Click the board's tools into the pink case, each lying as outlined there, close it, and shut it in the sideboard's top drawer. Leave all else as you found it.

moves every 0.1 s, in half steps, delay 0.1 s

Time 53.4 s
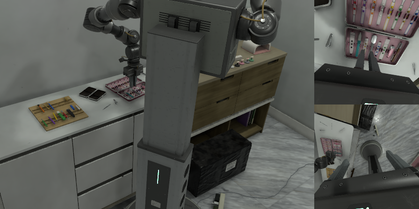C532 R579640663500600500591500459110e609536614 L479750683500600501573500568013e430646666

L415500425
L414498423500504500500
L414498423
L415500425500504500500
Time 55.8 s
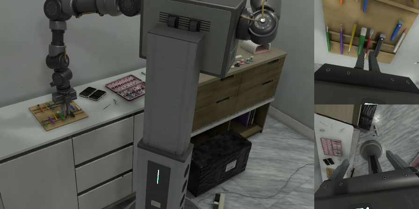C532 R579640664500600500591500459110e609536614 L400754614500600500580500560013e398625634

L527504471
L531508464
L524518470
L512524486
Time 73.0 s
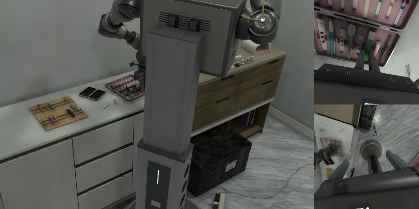C532 R579640664500600500591500459110e609536614 L496760694500600500571500570013e450656672

L499502498
hold
L499498498
L500488500
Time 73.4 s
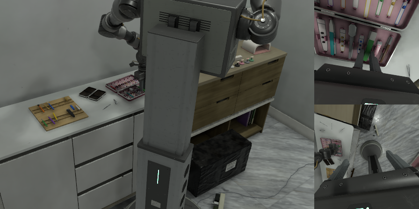C532 R579640664500600500591500459110e609536614 L496760694500600500571500570017e450656672

L498478501
L493482511
L484494517
L488500514
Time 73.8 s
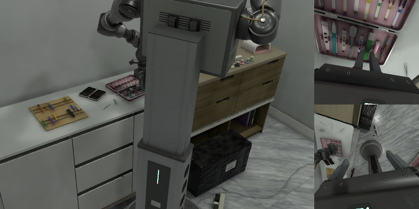C532 R579640663500600500591500459110e609536614 L495757695500600500571500570017e449654672

hold
L500500500
L499500498500500500483
hold
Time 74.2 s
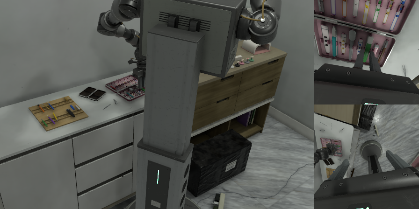C532 R579640664500600500591500459110e609536614 L494757697500600500571500570017e448654673

hold
hold
hold
L500506500
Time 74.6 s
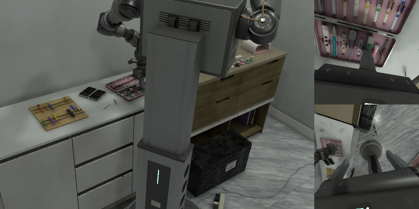C532 R579640664500600500591500459110e609536614 L494757697500600500571500570000e448654672

L502514499
L502520499
L500520500
L500518500
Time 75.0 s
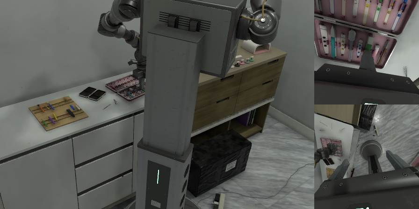C532 R579640663500600500591500459110e609536614 L494759697500600500571500570000e449654672

hold
L500520500498500501500
hold
hold
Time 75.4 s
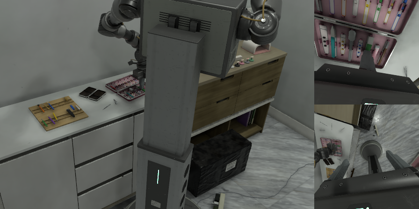C532 R580640663500600500591500459110e609536614 L494759697500600500571500570000e450655672

L500506500
L497492497
L476472482498502499500
L452454464497504497515
